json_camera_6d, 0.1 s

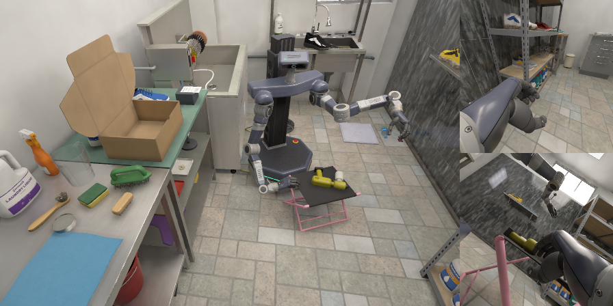R 458 218 1774, 89 29 35, 44 -76 -48, 30, tips 15 24 125, 21 69 125, 4 69 125, -12 71 122, -28 72 109. L 923 -102 1421, -43 90 10, -55 -34 76, 41, tips 15 -19 124, 21 -75 125, 4 -75 125, -12 -75 122, -27 -77 109. Base. Camera 1616, -5 -77 -64
{"right": {"position": [0.458, 0.218, 1.774], "rotation": [-0.127, -0.583, 0.803, 0.442, -0.758, -0.480], "gripper": 0.030, "thumb": [0.015, 0.024, 0.125], "index": [0.021, 0.069, 0.125], "middle": [0.004, 0.069, 0.125], "ring": [-0.012, 0.071, 0.122], "little": [-0.028, 0.072, 0.109]}, "left": {"position": [0.923, -0.102, 1.421], "rotation": [-0.719, -0.277, -0.637, -0.545, -0.343, 0.765], "gripper": 0.041, "thumb": [0.015, -0.019, 0.124], "index": [0.021, -0.075, 0.125], "middle": [0.004, -0.075, 0.125], "ring": [-0.012, -0.075, 0.122], "little": [-0.027, -0.077, 0.109]}, "base": [0.000, 0.000, 0.000]}

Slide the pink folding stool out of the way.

{"right": {"position": [0.471, 0.217, 1.776], "rotation": [-0.127, -0.582, 0.803, 0.441, -0.758, -0.480], "gripper": 0.024, "thumb": [0.016, 0.032, 0.123], "index": [0.021, 0.064, 0.124], "middle": [0.004, 0.067, 0.124], "ring": [-0.012, 0.067, 0.122], "little": [-0.028, 0.068, 0.109]}, "left": {"position": [0.923, -0.102, 1.421], "rotation": [-0.719, -0.277, -0.637, -0.545, -0.343, 0.765], "gripper": 0.041, "thumb": [0.015, -0.018, 0.124], "index": [0.021, -0.075, 0.125], "middle": [0.004, -0.075, 0.125], "ring": [-0.012, -0.075, 0.122], "little": [-0.027, -0.077, 0.109]}, "base": [0.000, 0.000, 0.000]}
